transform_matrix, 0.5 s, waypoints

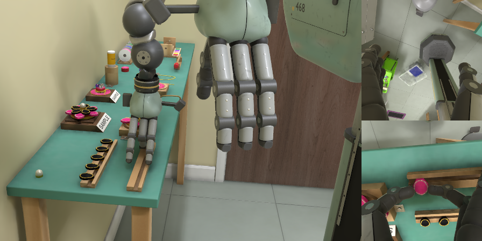R 409 -240 16, 1 0 -100, 32 95 0, 19, tips 0 -20 129, 23 97 135, 0 17 130, -23 97 134. L 404 269 311, 0 0 -100, 0 -100 0, 126, tips 0 76 145, 23 -74 147, 0 -74 147, -23 -74 147. Base. Camera 570 704 488, -24 -89 -39, -97 24 4
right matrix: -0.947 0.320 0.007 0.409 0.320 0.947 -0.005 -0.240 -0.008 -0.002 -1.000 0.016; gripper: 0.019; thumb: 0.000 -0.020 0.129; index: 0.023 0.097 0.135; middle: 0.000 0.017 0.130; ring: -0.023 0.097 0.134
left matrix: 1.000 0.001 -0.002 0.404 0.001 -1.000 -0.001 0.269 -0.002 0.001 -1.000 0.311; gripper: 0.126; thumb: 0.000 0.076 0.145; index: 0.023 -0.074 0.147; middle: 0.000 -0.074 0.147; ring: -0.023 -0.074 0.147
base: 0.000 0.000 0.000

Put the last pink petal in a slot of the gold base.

right matrix: -0.939 0.345 0.006 0.409 0.345 0.939 -0.004 -0.243 -0.007 -0.001 -1.000 0.036; gripper: 0.004; thumb: 0.000 -0.018 0.127; index: 0.023 0.093 0.137; middle: 0.000 0.012 0.129; ring: -0.023 0.094 0.136
left matrix: 1.000 0.001 -0.003 0.404 0.001 -1.000 0.000 0.269 -0.003 0.000 -1.000 0.311
